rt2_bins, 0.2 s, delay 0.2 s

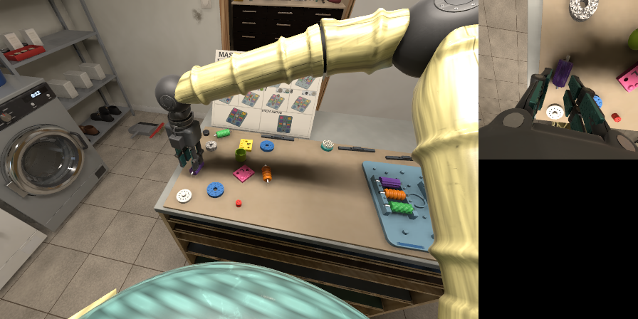R 485 322 71, 0 1 -100, 0 -100 -1, 33. Camera 125 27 537, 65 23 -73, 34 -94 0

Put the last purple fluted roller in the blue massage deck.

0 133 125 120 128 128 125 153
